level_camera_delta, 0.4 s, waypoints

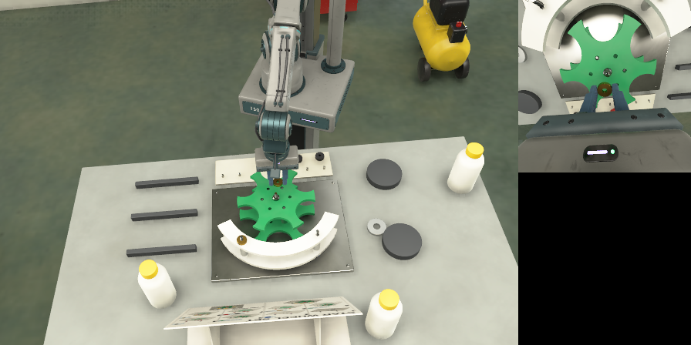R -20 1095 818, -1 100 1, -100 -1 -4, 27. Base. Camera 1259, -5 79 61, 100 7 0

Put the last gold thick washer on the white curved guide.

R593496368499499499473 B500500500
